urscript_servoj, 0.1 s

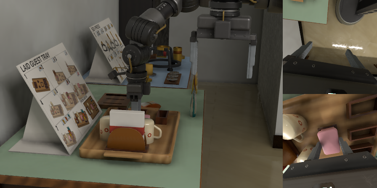R joints 94 6 -124 71 -59 14 -20, 596 -120 62, -1 0 -100, -4 -100 0, 57. L joints 142 50 -122 140 -72 28 -103, 361 321 323, 0 0 -100, -99 15 0, 110. Torso joints 745. Base. Camera 439 1334 546, 9 -96 -27, -99 -10 2
servoj([1.6328, 0.1014, -2.1712, 1.2316, -1.0263, 0.2516, -0.3539]) # right
rq_move(123) # right
servoj([2.4812, 0.8658, -2.1333, 2.4414, -1.2604, 0.4909, -1.8056]) # left
rq_move(0) # left
set_torso([0.745])
set_base([0.000, 0.000, 0.0000])

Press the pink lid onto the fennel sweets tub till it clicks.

servoj([1.6281, 0.0981, -2.1734, 1.2229, -1.0247, 0.2532, -0.3576]) # right
rq_move(145) # right
servoj([2.4805, 0.8655, -2.1336, 2.4403, -1.2602, 0.4900, -1.8062]) # left
